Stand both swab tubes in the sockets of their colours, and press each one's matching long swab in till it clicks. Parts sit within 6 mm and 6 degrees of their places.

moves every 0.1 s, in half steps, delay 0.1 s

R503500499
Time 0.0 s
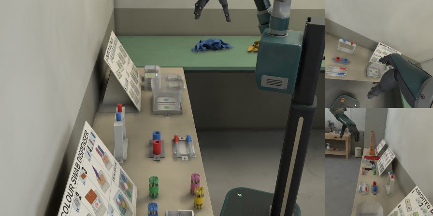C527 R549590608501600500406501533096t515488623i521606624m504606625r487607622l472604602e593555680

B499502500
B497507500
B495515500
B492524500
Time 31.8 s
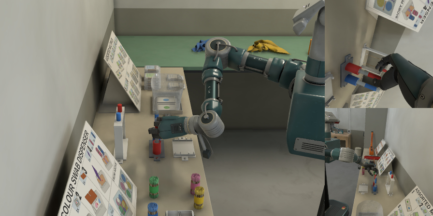C527 R502677555463545582408498460028t515525624i524569625m507569625r490541566l479540559e556620599

R487426499468514496500e519468524
R484428503465516495500
R477438503465516495500
R470450506466516497500
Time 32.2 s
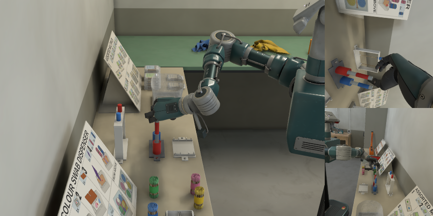C527 R499664555474564572404493471029t515525624i524569625m507569625r490541566l479540559e560615605

R462466508466516497500
R456478510465516495500
R453486511465516495500
R451490512466516497500
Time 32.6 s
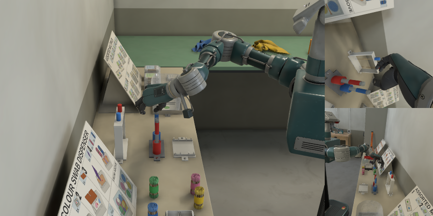C527 R490659556484581556402491485029t515525624i524569625m507569625r490541566l479540559e561617607

R451492512466516497500e499514503
R451492512466516497500e497512499
R449492513466516497500
R449492513466516497500
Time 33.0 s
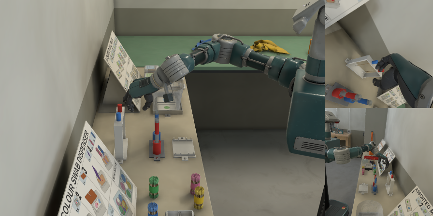C527 R480658559493593536400493499029t515525624i524569625m507569625r490541566l479540559e560620607

R452492514465516495500
R452492514466516497500
R455494513469514498500
R458496509471512497500
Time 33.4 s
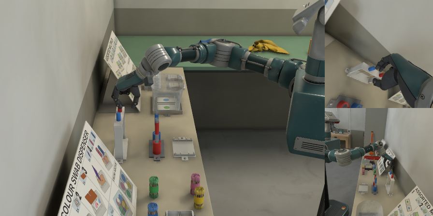C527 R469657561499599511401498512029t515525624i524569625m507569625r490541566l479540559e559623605

R468496507478510499500
R478496505484508498500
R490498502491504499500
R497498499
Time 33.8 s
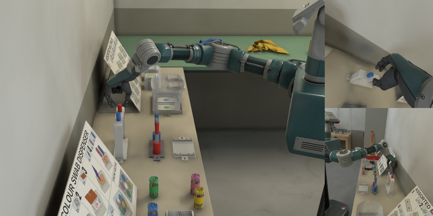C527 R464657562501600500401501517029t515525624i524569625m507569625r490541566l479540559e557625603

hold
hold
R502516495
R501534493501502502500
R501544491e501520502
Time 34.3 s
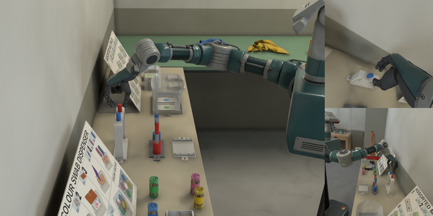C527 R464659561501600500401501517029t515525624i524569625m507569625r490541566l479540559e557627603

R501540493t500503500i500497500m500497500e501518502
R502536495t500506500i500495500m500495500e501518502
R501530497i500495500e498518501
R501518497t500505500i500494500m500495500e500510500
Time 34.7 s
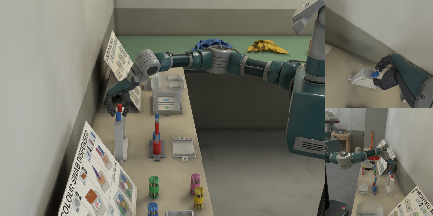C527 R464667561500600500402500518021t515529625i524565626m507565625r490541566l479540559e558630604

R501508497t500505500i500494500m500495500
Rt500505500i500494500m500495500
Rt500505500i500494500m500495500
Rt500502499i500498499m499499499
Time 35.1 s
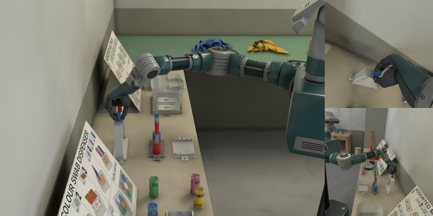C527 R464669561500600500402500518012t515533625i524559626m507560626r490541566l479540559e558631604

Rt501509497i499496498m499497498r500500499
R501498497t502516494i498493497m499494497r500500497l500500497
R501482497t502520493i498490497m500492497
R503462497r500500497
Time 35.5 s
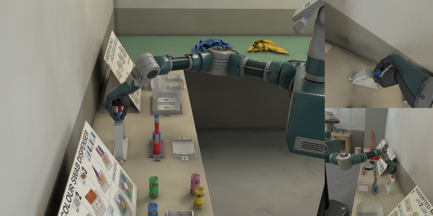C527 R464668561500600500402500518008t515535624i524559626m506559625r490541563l479540557e557630603

R503432497t502517494i498490496r500500497l501501498
R503410497i498490496m499492496l501501498
R501394497r500500497l500501498e497444484
R501394497e495442478
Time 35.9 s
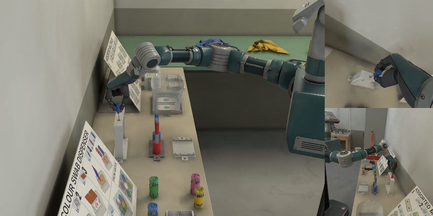C527 R464651561500600500402500518008t515535624i524558626m506559625r490541560l479541554e557622602

R501402497r500501497l500500498e500448478
R503414497
R507420501r500501498l500501498
R515426504
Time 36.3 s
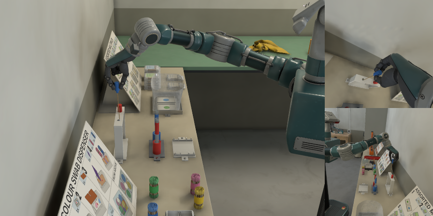C527 R464635561500600500402500518008t515535624i524558626m505558624r490541557l479541552e557612597

R545450520
R578480534m500493497r499501499
R598500547e560512594
R604510549
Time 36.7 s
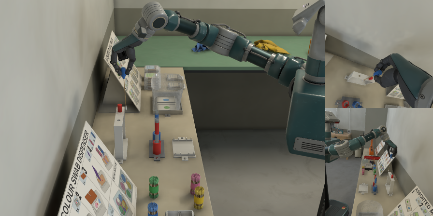C527 R475626566500600500402500518008t515536624i524558626m506558624r490542556l478542551e564610609

R598512545
R587512537499500498500
R567510526
R547508519
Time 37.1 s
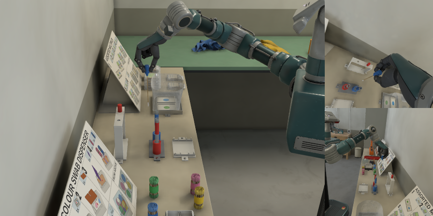C527 R494628576500600500402500518008t515536624i524558626m506558624r490542556l478542551e576614623

R525504509
hold
hold
Ri497489496
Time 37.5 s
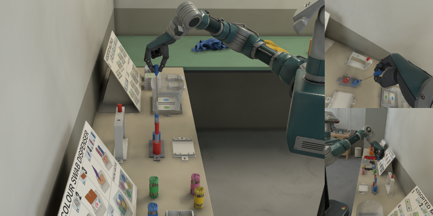C527 R498629578500600500402500518008t515536624i524558626m506558624r490542556l478542551e579614625

R501502497
R500512496
R498526494
R498534494
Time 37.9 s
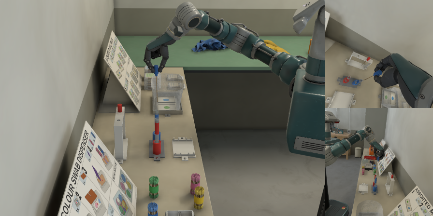C527 R498631578500600500402500518008t515535624i523558626m506558624r490542556l478542551e578616626

R498532496
R501520497
hold
hold
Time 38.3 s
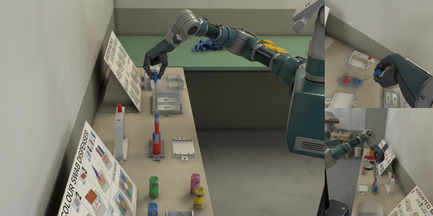C527 R497636578500600500402500518008t515535624i523558626m506558624r490542556l478542551e579618626

hold
R502522499e508510508
R503548501498500501500e512522512
R505576502496500502500e519542520
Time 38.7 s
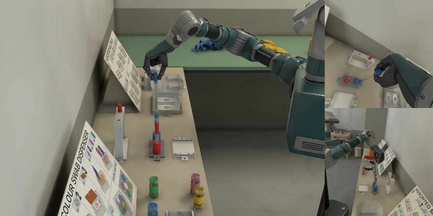C527 R498639578500600500402500518008t515535624i523558626m506558624r490542556l478542551e580620628

R504588500497500503500e519546518
R504590500t501517494
R504578500499500503500
R504560498
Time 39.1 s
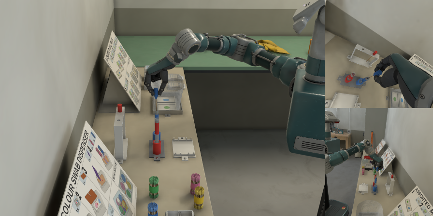C527 R498659579499600498402499518008t514535624i523558626m506559625r490542556l478542551e583629631

R502544499498500501500
R502534499
R501532497
R501528497
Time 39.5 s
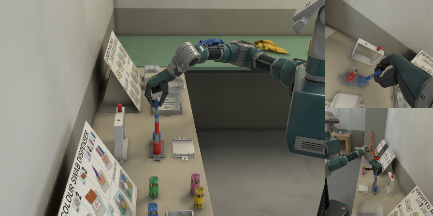C527 R498666579498600497402499518008t514535624i523558626m506559625r490542556l478542551e585634632

R501524497
R503520497
R501518497
R502512499
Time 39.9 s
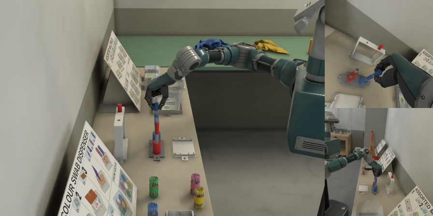C527 R498668579497600497402498518008t514536624i523558625m506558624r490542556l478542551e585635632

R502502499
R502496499m501494498
R501490497
R503490497
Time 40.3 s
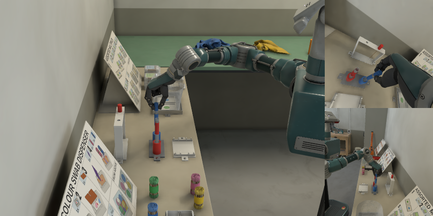C527 R498668579498600497402499518008t514535624i523558625m506559625r490542556l478542551e585634632

hold
R503496497
hold
hold
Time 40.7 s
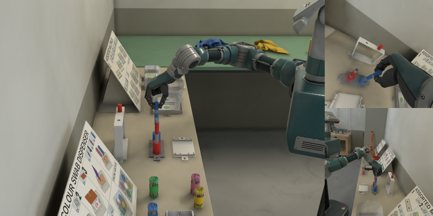C527 R498666579498600497402499518008t514535624i524558625m507559625r490542556l478542551e585634632

R501502497
R501504497t502513496i498491497m499495498
R501506497t501504499i499497499m500498499
R501506497t500499500i500501500m500501500
Rt500499500i500501500
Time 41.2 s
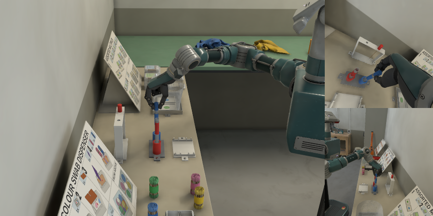C527 R498667579498600497402499518010t514534624i523559626m506559625r490542556l478542551e585634632

Rt500499500i500502500m500502500
Rt500498500i500502500m500503500
Rt500495500i500506500m500506500r500499501l500499501
Rt501492500i500508500m500508500r501497503l500500503
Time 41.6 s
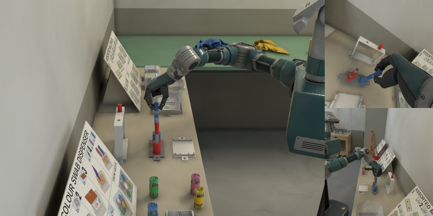C527 R498668579498600497402499518017t514531624i524562626m507564625r490542556l478542551e585635632

Rt501494500m500505500r500499506l501498505
Rr500499505l500499503
Rl501498503
Rr500500502l501499503
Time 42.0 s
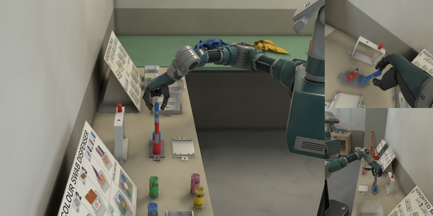C527 R498668579498600497402499518028t515525624i524569626m507569625r490540562l479539557e585635632

Rr500500502l501499503
Rr500500502
R501486497r500500502l500500501
R501468497
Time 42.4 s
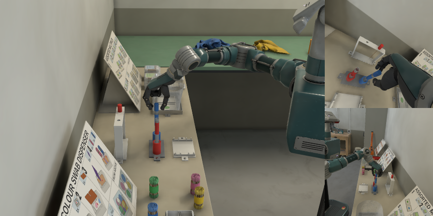C527 R498667579498600497402499518029t515525624i524569626m507569625r490540565l479539559e585634632

R497440497e492470497
R488424497e485458489
R457438496
R424470495502500499500
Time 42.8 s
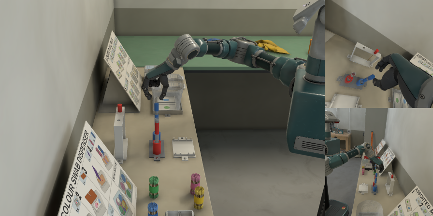C527 R495654579498600497402499518029t515525624i524569626m507569625r490540565l479539559e581628629

R401498497
R398508496504498498500
R408510498
R419508498
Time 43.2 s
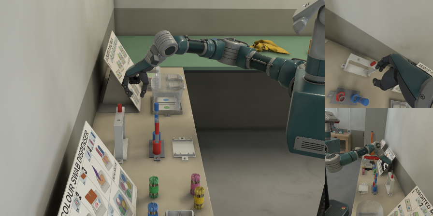C527 R472655578500600498401501517029t515525624i524569626m507569625r490540565l479539559e568627618

R436506499503500501500
R455506497e472492464
R475504498
hold
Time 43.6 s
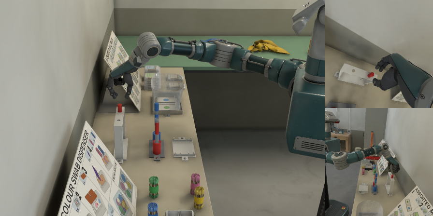C527 R464656578500600499401500517029t515525624i524569626m507569625r490540565l479539559e562625610

hold
hold
R500518496500502500500
R500536496
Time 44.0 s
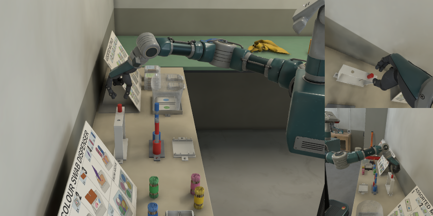C527 R464657578500600499402500517029t515525624i524569626m507569625r490540565l479539559e562626610

R500546496
R501542497t500503500i500496500m500498500
R501536497t500505500i500494500m500495500
R503530497t500505500i500494500
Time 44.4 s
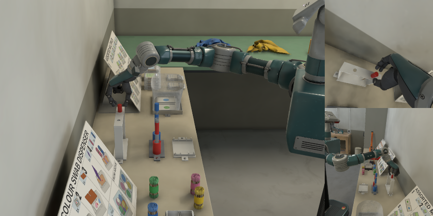C527 R463666578500600499402500518023t515528624i524566626m507566625r490540565l479539559e562631611

R503518497t500505500i500493499m500495500
R501508497t500504500i500493499m500495500
R501502497t500504500i500494500m500495500
Rt500499500i500499500m500495500
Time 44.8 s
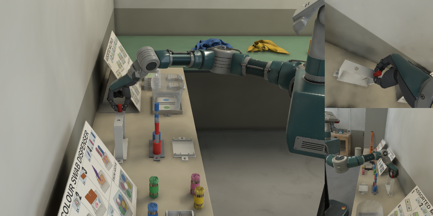C527 R463669578500600499402500518012t515532625i524558626m507559625r490540565l479539559e562632611

Rt500499500i500501500m500495500
Rt501506498i499497499m500499499
R501496497t501513496i499493498m499497498r500501498l500501498
R501482497t501511497i499495498m499498498r500500497l501500497
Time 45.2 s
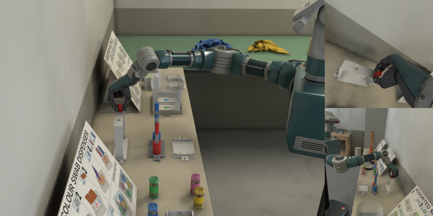C527 R463669578500600499402500518010t515533624i524558625m506558625r490540565l479539559e562632611

R501460497t501511497i499494498m500496498r500500497l501500497
R503430497t502512497i499493498m500495498r500500497l501501498
R503408497t502513497r500500497l501500498
R503394497r500500497l500500498e490440482
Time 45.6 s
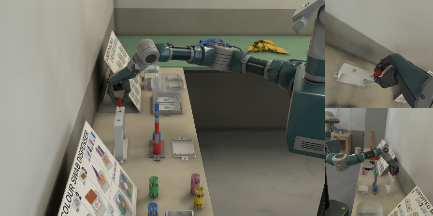C527 R463657578500600499402500518009t515534624i524558626m506558625r490540561l479540555e562627610

R501394497i498492497r500500497l500500498
R501402497t501512496r500501497l500500498
R503414497
R507420495l500501498
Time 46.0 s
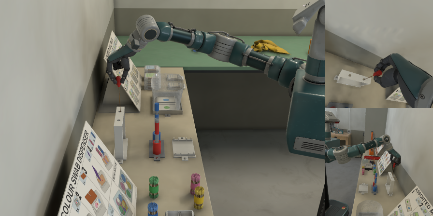C527 R463637578500600499402500518008t514534624i524558626m506558625r490541558l479540553e560615605

R516426491
R548450475t502512496r499501499
R579480462e531492543
R600502453t502513496m500494497r500501499l500501499
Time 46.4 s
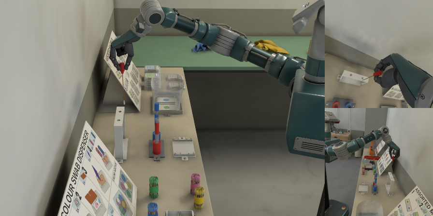C527 R472626574500600499402500518008t514534624i524557625m506558625r490542557l478541551e563611608

R604510449t503515495i498491497m500493497r500502499
R598512450t503517494i497490496
R588512456
R569510464
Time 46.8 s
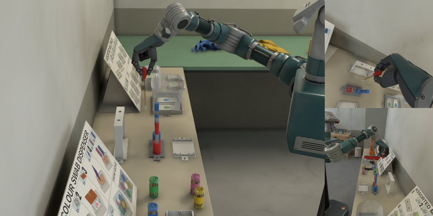C527 R492628565499600500402499518008t515535624i524558625m506558625r490543556l478542551e570612617

R550508474i498489496e512500512
R526504485e507496506
hold
R503500497499500498500
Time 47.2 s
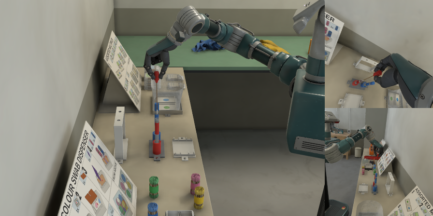C527 R499629562500600500402500518008t515535624i524558625m506558625r490543556l478542551e572612619

R501500497
R501502497
R500508496
R499518494
